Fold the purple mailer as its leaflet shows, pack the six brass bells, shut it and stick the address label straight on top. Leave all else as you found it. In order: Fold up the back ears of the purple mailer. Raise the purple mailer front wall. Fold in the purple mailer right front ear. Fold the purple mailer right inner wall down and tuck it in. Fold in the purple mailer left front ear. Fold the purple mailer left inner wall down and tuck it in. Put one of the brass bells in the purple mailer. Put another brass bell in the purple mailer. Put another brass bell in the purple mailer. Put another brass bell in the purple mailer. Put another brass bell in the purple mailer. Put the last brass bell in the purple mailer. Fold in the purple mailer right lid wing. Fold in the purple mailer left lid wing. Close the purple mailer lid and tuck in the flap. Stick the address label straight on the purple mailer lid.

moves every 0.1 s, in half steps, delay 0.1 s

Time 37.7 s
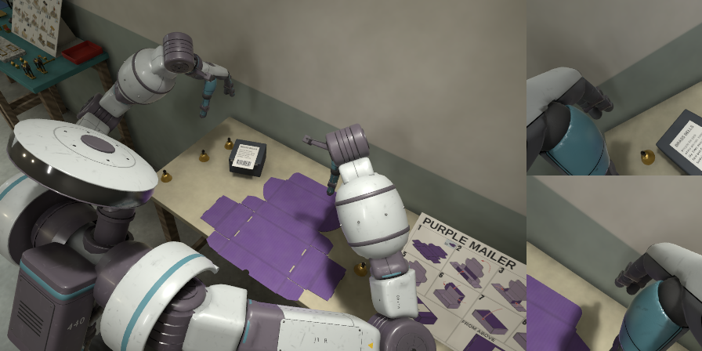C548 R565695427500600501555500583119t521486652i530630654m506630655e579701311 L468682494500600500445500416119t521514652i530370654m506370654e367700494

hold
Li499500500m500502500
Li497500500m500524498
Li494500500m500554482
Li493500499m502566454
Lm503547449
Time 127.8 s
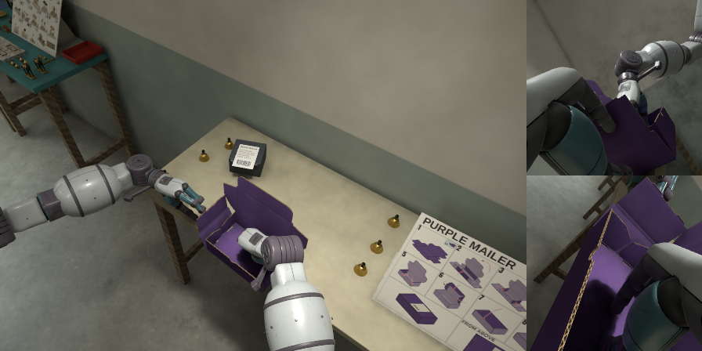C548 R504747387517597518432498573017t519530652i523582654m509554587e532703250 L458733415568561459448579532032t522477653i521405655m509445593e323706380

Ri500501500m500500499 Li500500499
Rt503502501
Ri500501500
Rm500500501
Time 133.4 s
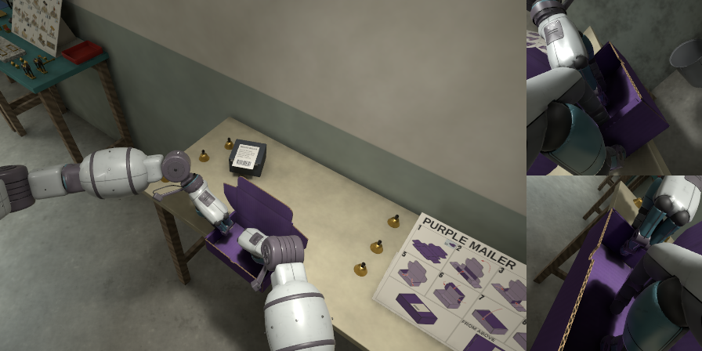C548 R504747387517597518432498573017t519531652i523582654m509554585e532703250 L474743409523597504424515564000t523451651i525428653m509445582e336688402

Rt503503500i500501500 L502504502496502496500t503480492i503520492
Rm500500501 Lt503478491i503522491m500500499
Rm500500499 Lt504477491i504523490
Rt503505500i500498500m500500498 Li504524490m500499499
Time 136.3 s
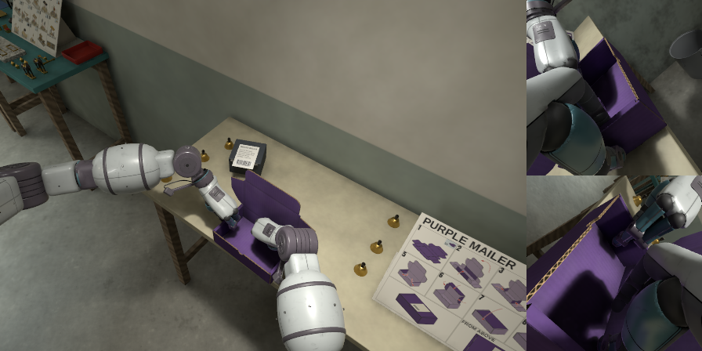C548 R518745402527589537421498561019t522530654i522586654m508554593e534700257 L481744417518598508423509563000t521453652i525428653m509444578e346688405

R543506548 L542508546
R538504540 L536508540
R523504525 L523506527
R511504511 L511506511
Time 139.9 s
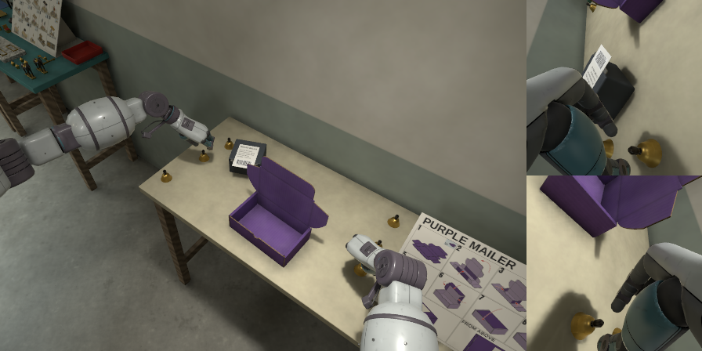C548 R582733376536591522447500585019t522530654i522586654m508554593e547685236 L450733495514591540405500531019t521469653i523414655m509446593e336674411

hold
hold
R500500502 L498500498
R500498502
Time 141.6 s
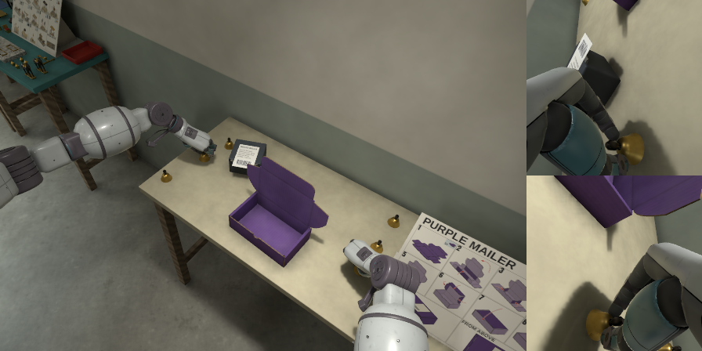C548 R583744378536591522447500585005t521540654i523576656m508554593e544689240 L451743496513591540405500531008t521463653i524422655m509446593e340679409

Rt501507498i501493497m500500497 L500502500i500504500
Rm500499496 Lt501498499i500502499m500500499
Rm500500496 Lt501492499i501505498m500500497
Rm500500496 Lt501487498i501509497m500501496
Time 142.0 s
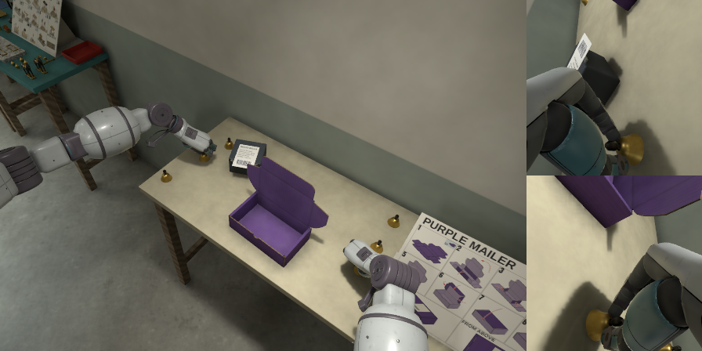C548 R583744378536591522447500585004t521540653i524575655m508554590e544689240 L451744496513591540405500531008t521463653i524425654m509446592e340679409

Lm500500496
Li502510497m500500496
Lt501490497i502511497m500500496
Lm500500496
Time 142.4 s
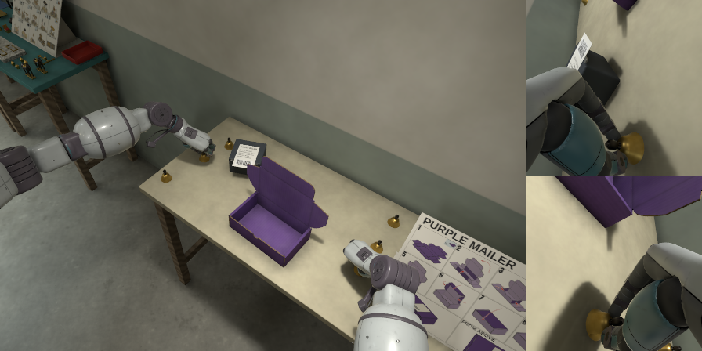C548 R583744378536591522447500585004t521540653i524575655m509554587e544689240 L451744496513591540405500531004t521460653i524426654m509446588e340679409

Lm500500496
Li500506498m500500496
R498502500 L498502500t503492498i501506498m500500496
R498492500 L498494500
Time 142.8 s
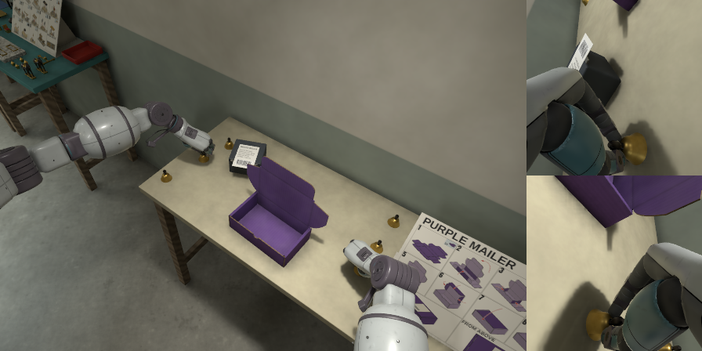C548 R583744378536591522447500585004t521540653i524575655m509554587e544689240 L451743496513591540405500531000t520457652i524430653m509446582e340678409

R498476500 L500478500t502492498i501507498m500499498
R500446502 L502448500m500498498
R502428500t501504499m500500499 L500426500
R502444498t501505498i500496499m500500497e516474497 L498446500t500507503i499493503m500501514
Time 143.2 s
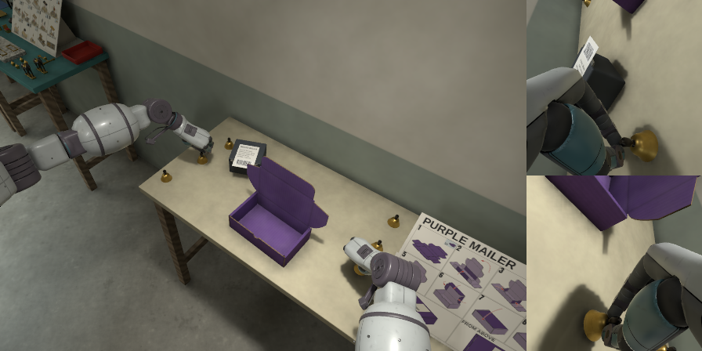C548 R583737378536591522447500585000t521543653i524572654m509554586e546686239 L451736496513590540405500531000t522451651i525434652m509444579e338675410

R500480498t501504499m500500496 L498482500t499504503i499496503
Rt501502500i500498500 Lt500501502i500498502
Rm500501498 Lt500496500i500504500
Lt500494500i501505500
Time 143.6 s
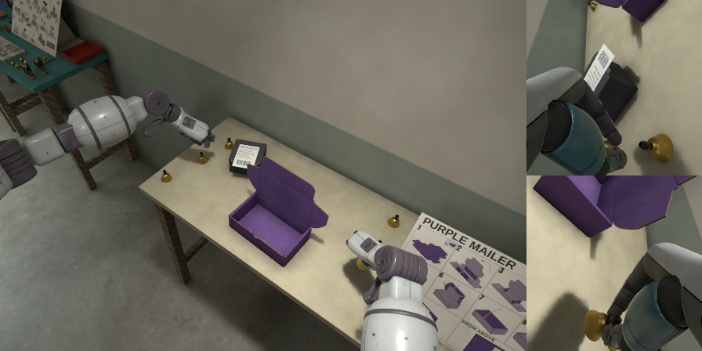C548 R583732378536591522447500585000t522543653i524572654m509554583e547684239 L451732496513591540405500531000t521455653i525430655m509446593e338674411

Rt500504499i500496499 Li500504500
Lt500496500
R500498500 L500498498t501496498i501506498m500500499
R500496500 L498498498t500496498m500500496
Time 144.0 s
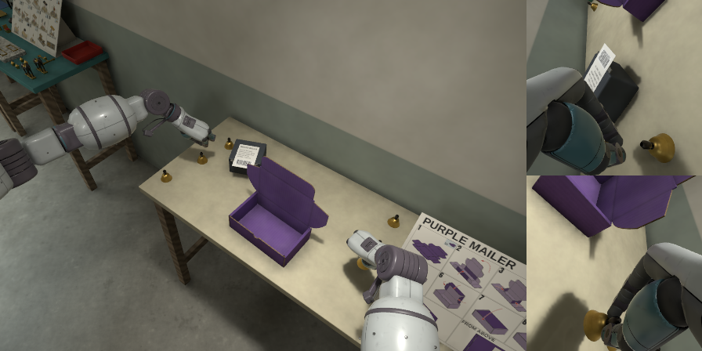C548 R583732378536591522447500585000t522543653i524572654m509555582e547684239 L451731496513591540405500531000t521451654i525433656m509446593e338674411

L498496500t500496499m500501496
Rt501504499 L498498500m500500496
R498498500 Lm500500496
hold
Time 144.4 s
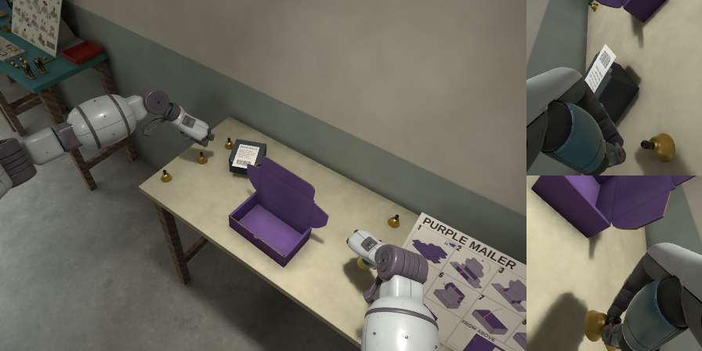C548 R583731378536591522447500585000t522544653i524572654m509555582e548684239 L450731496513591540405500531000t521451653i525435655m509446589e337674411

R500500500 Lt500497498
Li500504499m500500499
Lt500497499i501504499
R502500498
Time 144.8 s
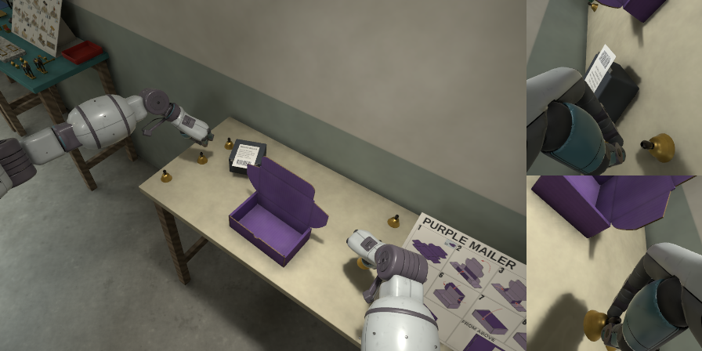C548 R583731378536591522447500585000t522543653i524572654m509555582e548684239 L450731496513591540405500531000t521451653i525435655m509446586e337674411

Li501503499
hold
hold
R478464501500502500500 L493508486500504500500t500498499i500503499
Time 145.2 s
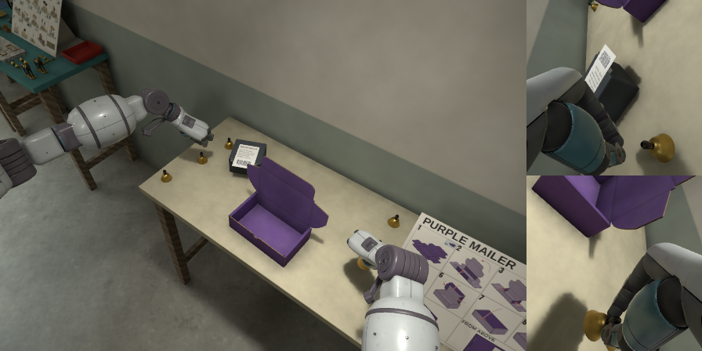C548 R583731378536591522447500585000t522543653i524572654m509555582e548684238 L450731496513591540405500531000t521451653i525435655m509446586e337674411

R452434503500504500500 L489516475500508500500t500504500i499496501m500500502
R424438510500500500500t500505498 L489512479t500514500i498485501m500500505
R403472517500494500500t500504499 L493506490t500519500i497478501m500500507
R393494530500490500500t501505499i501495499m500500499 Li498483499
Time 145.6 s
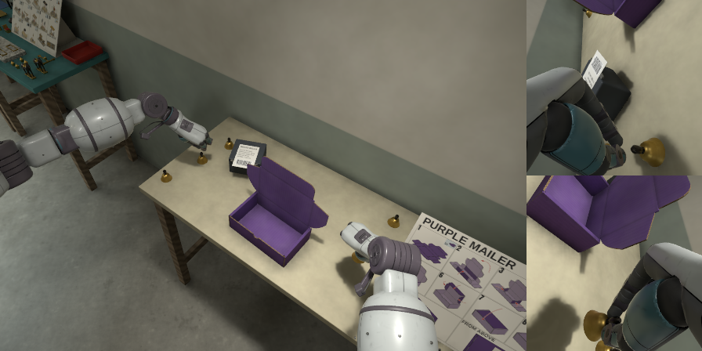C548 R574721379536590522448500586000t522544653i524572654m509555582e549682237 L449733492515591540406500535000t521456653i524430656m509446588e334675410

R398498539500490500500t501504499i501496499 Lt500508500i499492499
R402498549500488502500
R405498555500488502500
R407498561500490502500i500497499m500500501
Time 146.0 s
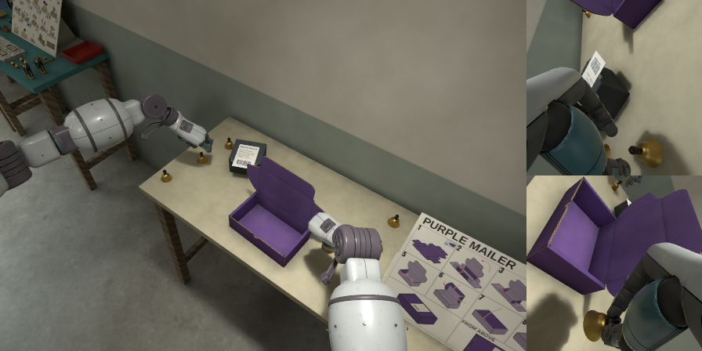C548 R553720387535590525442500582000t522544653i525572655m509555581e546686243 L449733492515591540406500535020t521470653i523414655m509446593e334675410

R409500563500490500500
R411504565500488500500 Lt500499500
R417512562500490500500 L500500500
R442538543500494500500
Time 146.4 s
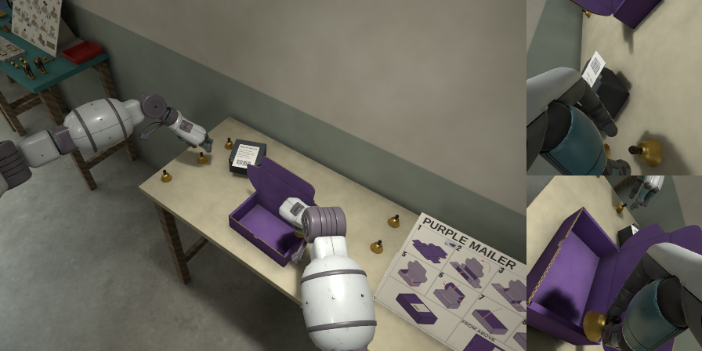C548 R531721402532591528435500576000t522544653i524572655m509555582e540691261 L449733492515591540406500535020t521470653i523414655m509446593e334675410

R469568522500496500500i500496499
R492584504t501506499i501494499m500500499
R500580500t500507498i501493498m500500498
R502560498t500508498i501492498
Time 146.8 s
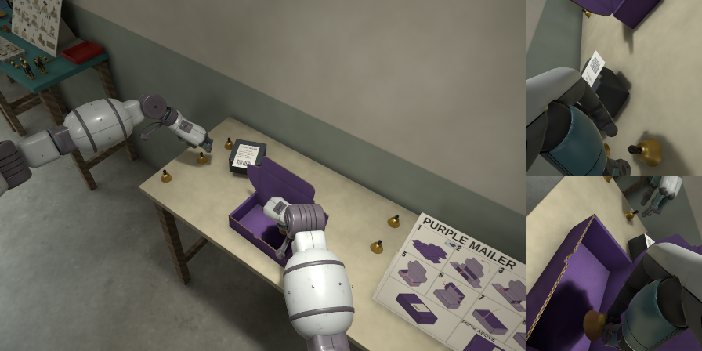C548 R525733406532591528433500575000t522544653i524572655m509555582e536695263 L449733492515591540406500535020t521470653i523414655m509446593e334675410

R500536500t501509497i502491497m500500498
R500516500t501510497i501490497
Rt501507498i501494498
Rt501503499i500497499
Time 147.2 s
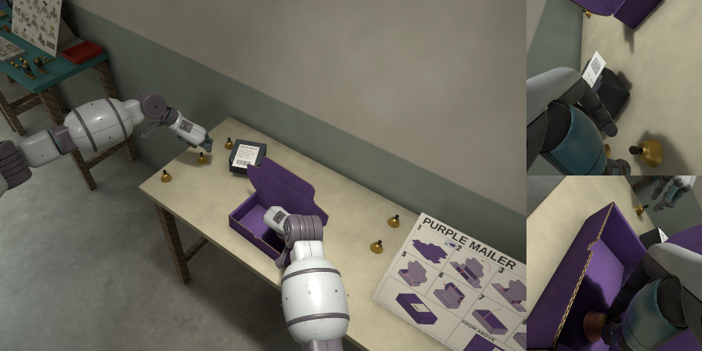C548 R525742406532591528433500575000t522544653i524571655m509555579e534698262 L449733492515591540406500535020t521470653i523414655m509446593e334675410

Rm500500501
Ri500498499 L500504500t500498500i500503500
R500498500t500502500i500499500 L500524500t500495500i500506500
R500496500t500501500i500500501m500500499 L500546500
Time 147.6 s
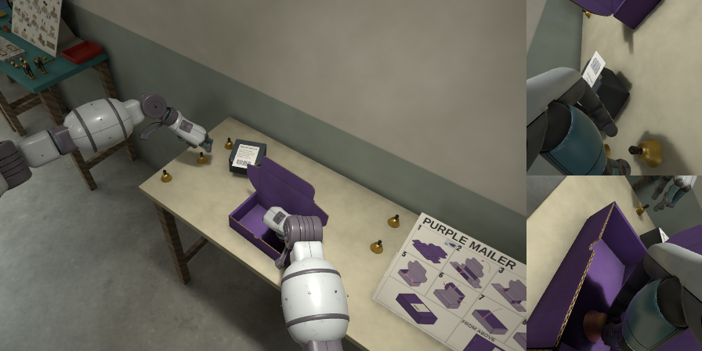C548 R525742406532591528433500575000t522544653i524572655m509555580e534698262 L449733492515591540406500535019t521470653i523414655m509446593e334675409

R500492500t500499500i500501500m500500499 L500552500t500496500i501506500
R500484502 L500540500t500496500i501506500
R500464500t500499500i500501499 L500520500t500496500i501506500
R502440498t500497500i500503500 Lt500496500i501506500
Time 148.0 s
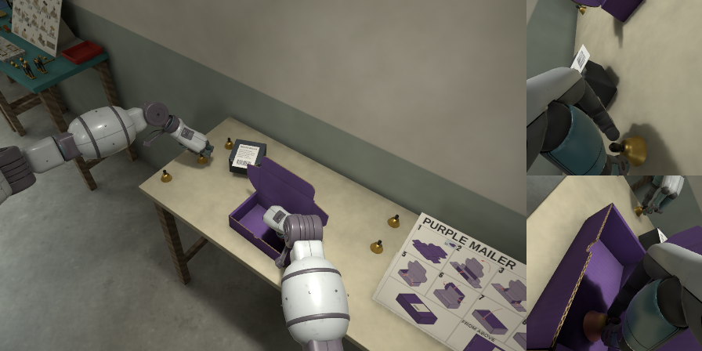C548 R525740406532591528433500575001t522542653i524573655m509555579e535698262 L449742492515591539406500535010t521464653i523422655m509446593e336679408

R507418490500502500500t500493500i499507500m500500502 Lt500499500i501506500
R517412479500506500500t500490500i499510500m500497505e532464490 Lt500498499i500503499
R540440456500516502500t500491500i499509500m500499509 Lt500495499i500506498m500500497
R563474433498524502500i499506500m500500505 Lm500501496
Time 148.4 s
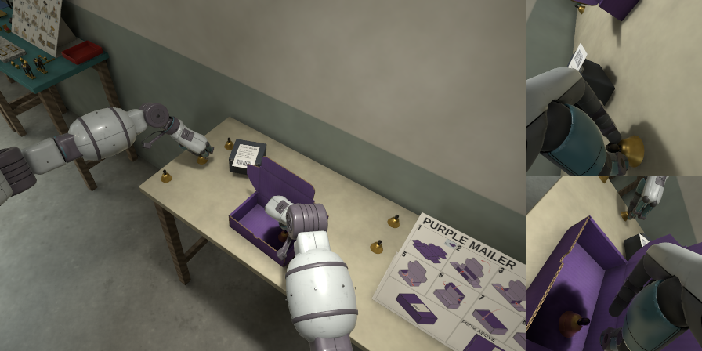C548 R527725404533590528435500576010t522536653i523580655m509554581e539692261 L449743492515591540406500535006t521462653i524427656m509446593e336679408

R574494420498526502500m500500503 Lt501494499i501506498
R576496420500526500500m500500503 Lt501494498m500500496
R576500420500528500500 Lt501494499m500500496
R574500420500528500500m500500503 Lt501494499m500500496
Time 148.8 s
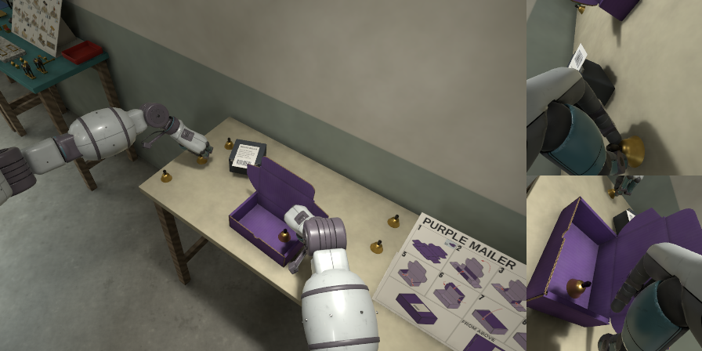C548 R541721388536591522450500586018t521531653i523586655m509553588e543690246 L449743492515591540406500535002t521460653i524429654m509447588e336679408

R576498422500528500500m500500503 L500502500m500500497
R580498430498528500500 Lm500499498
R590500459498532498500m500501502
R598498497500534498500 Li501505499m500499500
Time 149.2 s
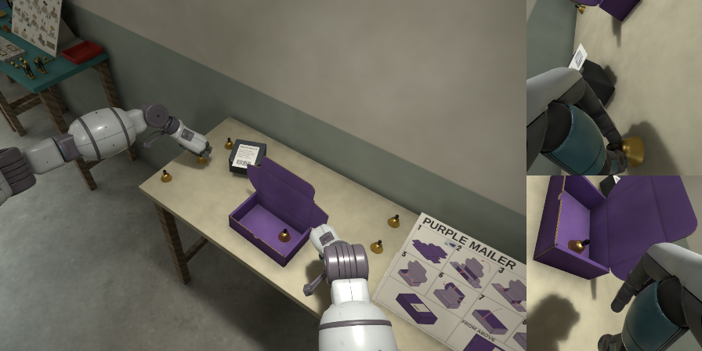C548 R558721372539591514468499595018t521531653i523586655m509553591e545687229 L449743492515591540406500535002t521459653i524429654m509446584e336679408

R592500539500532500500 L500492502m500500501
R584500570500530500500 L500476502
R577500586498528498500 L500448502t501494499i501506499
R577500588500528498500 L500428502t501493498i501507498m500500499
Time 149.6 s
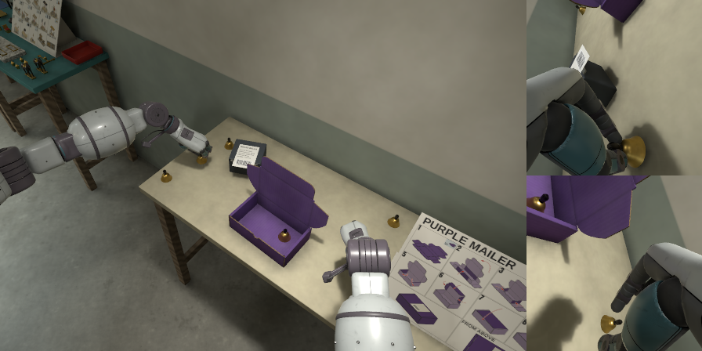C548 R577720376541591504491499600019t521531653i523586655m509554592e545688238 L449740492515591540406500534000t521459653i525430655m509446584e336678408

R579504584500528498500 L500444500t501492498i501508498m500499497e491472511
R576520574500528496500 Lt500495499i500505499
R557550553500522496500 L500500500
R536572528502514496500 Li501505498
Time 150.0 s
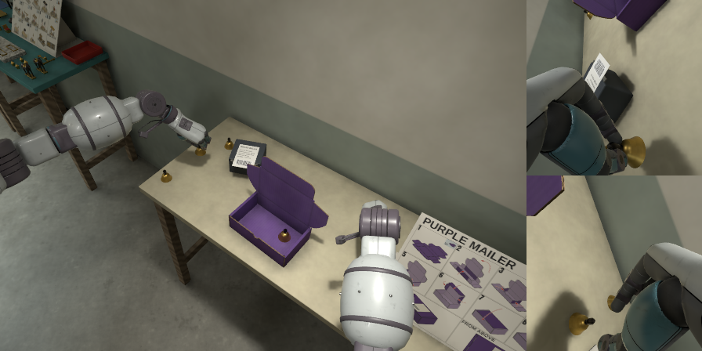C548 R595723394541591494514501599019t521531653i523586655m509554592e542687264 L449730492515591540406500534000t521458653i524431655m509445582e334674410

R517554509 L500498500
R504518502502502498500
hold
hold
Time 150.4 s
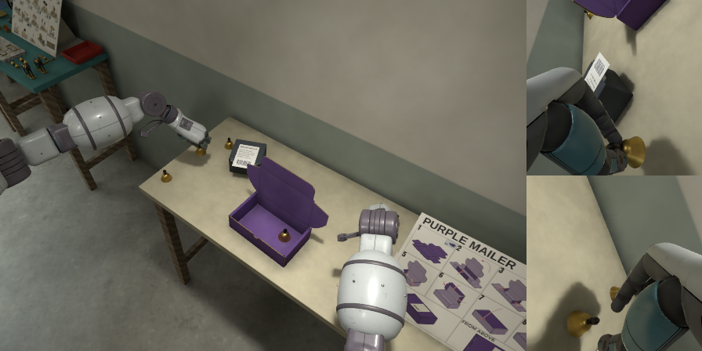C548 R599732396541591492518500598019t521531653i523586655m509554592e540690266 L449730492515591540406500535000t521459653i525431655m509445582e334674410

hold
hold
R500500502
R500498502
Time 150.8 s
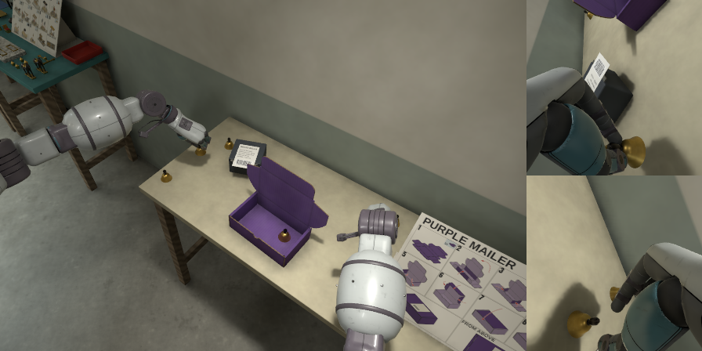C548 R598732396541591492518500598019t521531653i523586655m509554592e540690266 L449731492515591540406500535000t521459653i525431655m509445582e334674410

hold
hold
hold
R502520504t500501500i500498500 L509464485
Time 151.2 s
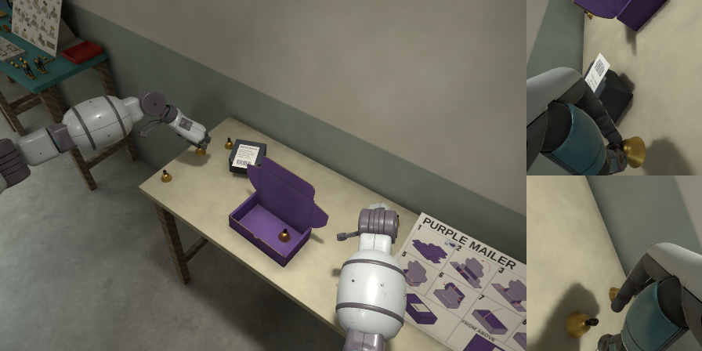C548 R598732396541591493518500598019t521531653i523586655m509554592e540690266 L449730492515591540406500535000t521459653i525431655m509445582e334674410

R506538508t500504500i501495500 L522432467500502500500
R506544508 L541440440500504500500t502494498
R504538506t500504500i501495500 L554478417500508500500
R502534504t500503500i500495500 L561496407500508500500i501506498
